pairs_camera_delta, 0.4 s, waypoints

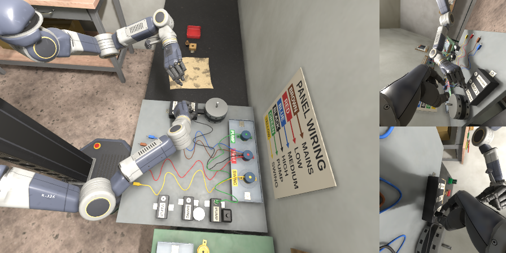R 8 -63 812, 59 -14 80, -62 -70 34, 0, tips 14 37 124, 15 60 126, 7 45 63, -11 43 56, -22 42 51. L -36 -192 750, 49 69 54, 18 -68 71, 10, tips 15 -29 124, 15 -65 126, 7 -44 74, -10 -41 66, -21 -39 59. Base. Camera 752, 3 -45 -89

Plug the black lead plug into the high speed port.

R: position x=-16 y=+5 z=-18 rotation rx=-0.9 ry=-0.6 rz=+1.1 grip=+7 thumb thumb_x=+0 thumb_y=-6 thumb_z=+0 index index_x=-1 index_y=+6 index_z=+0 middle middle_x=+0 middle_y=+0 middle_z=+1 ring ring_x=+0 ring_y=+0 ring_z=+1 little little_x=+1 little_y=-1 little_z=+1 | L: position x=-1 y=-1 z=-1 rotation rx=+0.0 ry=+0.1 rz=+0.0 grip=+1 thumb thumb_x=+0 thumb_y=+0 thumb_z=+0 index index_x=+0 index_y=+0 index_z=+0 middle middle_x=+0 middle_y=+0 middle_z=+0 ring ring_x=+0 ring_y=+0 ring_z=+0 little little_x=+0 little_y=-1 little_z=+0 | base forward=+0 left=+0 turn_left=+0.0
